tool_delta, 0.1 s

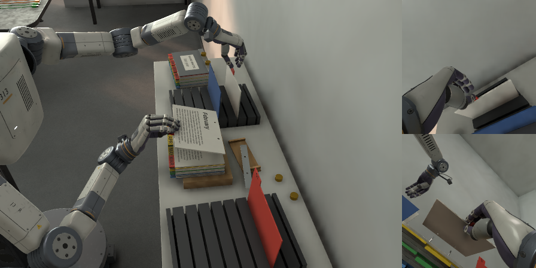R -75 663 805, 99 3 14, 1 -99 17, 0, tips 16 41 124, 22 54 126, 4 52 125, -12 51 121, -27 53 108. L 124 618 1098, 17 98 3, -97 18 -16, 10, tips 15 -34 124, 21 -59 125, 4 -59 125, -12 -60 122, -28 -62 109. Base. Camera 818, 0 65 76, 100 0 0

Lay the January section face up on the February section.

R503480497490501502500t502537479i497475487m501492495r500496498l500500500 L500500500500500500501t500499501i500500500m500500500r500500499l500500500 B500500500
